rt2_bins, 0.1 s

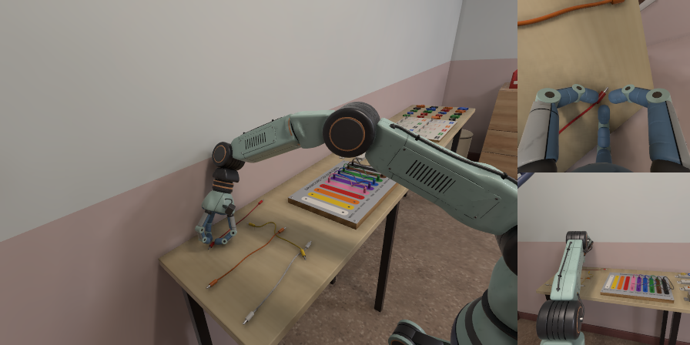R 592 287 12, -10 52 -85, 78 57 25, 17, tips 0 -17 132, 14 8 132, -14 9 132. Base. Camera 53 584 495, 66 -62 -42, -72 -69 -9

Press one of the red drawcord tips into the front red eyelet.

0 128 128 126 128 128 128 221 128 128 128 128 128 128 128 128 128 128 128 128
